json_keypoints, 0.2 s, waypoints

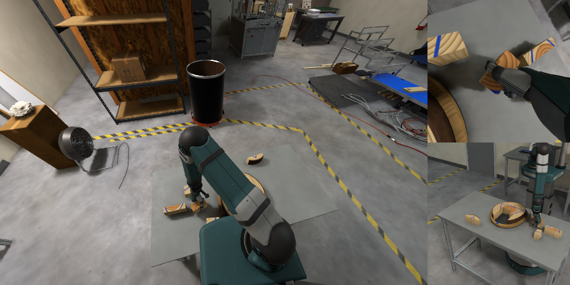R 366 184 51, 21 -56 -80, -27 75 -60, 0, tips 78 75 77, 23 52 77, 5 52 79. Base. Camera 18 164 976, 65 -8 -76, -12 -99 0
{"arm": {"points": [341.5, 252.1, 147.1, 368.8, 176.8, 57.2, 363.5, 191.9, 45.2], "thumb": [78.2, 75.0, 76.7], "index": [22.6, 52.5, 76.8], "middle": [4.9, 52.3, 79.3]}, "base": [0.0, 0.0, 0.000]}

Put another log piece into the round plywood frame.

{"arm": {"points": [346.1, 246.8, 183.9, 373.2, 171.4, 94.1, 367.9, 186.5, 82.1], "thumb": [65.6, 81.7, 75.7], "index": [22.4, 52.9, 76.9], "middle": [4.9, 53.0, 79.7]}}
